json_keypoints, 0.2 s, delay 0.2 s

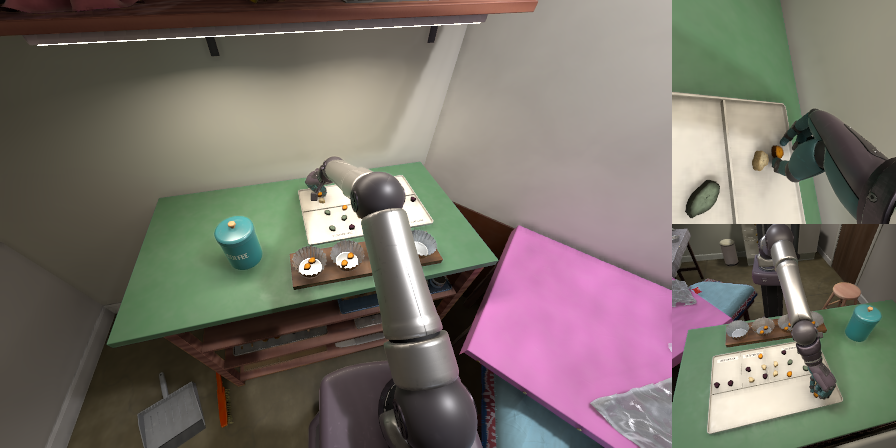R 801 180 21, 30 -22 -93, 58 81 0, 11, tips 15 29 125, 15 66 125, 6 44 74, -10 40 66, -22 39 60. Base. Camera 23 151 691, 67 -3 -74, -5 -100 0
{"arm": {"points": [764.8, 205.6, 132.3, 791.8, 167.0, 20.9, 810.0, 192.2, 20.9], "thumb": [14.9, 28.7, 124.7], "index": [15.1, 65.6, 125.4], "middle": [6.5, 43.8, 74.5], "ring": [-10.1, 40.0, 65.9], "little": [-21.7, 38.8, 59.7]}, "base": [0.0, 0.0, 0.000]}

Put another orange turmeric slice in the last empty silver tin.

{"arm": {"points": [765.3, 205.6, 128.7, 795.7, 171.4, 17.3, 807.4, 187.6, 17.3], "thumb": [14.9, 33.6, 124.7], "index": [15.1, 61.6, 125.5], "middle": [6.4, 43.1, 73.8], "ring": [-10.2, 40.1, 65.8], "little": [-21.1, 39.5, 58.9]}, "base": [0.1, 0.0, 0.000]}
